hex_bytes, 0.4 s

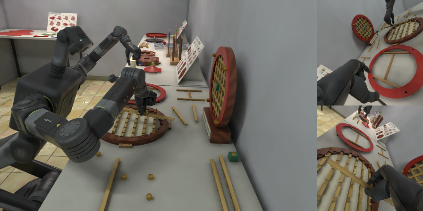R -51 458 920, 3 100 4, 38 -5 92, 1, tips 16 35 125, 16 57 126, 6 45 63, -10 43 56, -22 42 51. L -144 394 1459, 13 98 -12, -73 18 66, 41, tips 15 -8 124, 15 -85 126, 6 -44 74, -10 -40 66, -21 -39 60. Base. Camera 547, 1 42 91, 100 -4 0

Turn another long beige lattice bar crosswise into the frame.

AC695C9B281582049EFFF8008008008008008008008008008008008008008008007FE80580080080080093A800800800800800800800800800800800800800800800800800800
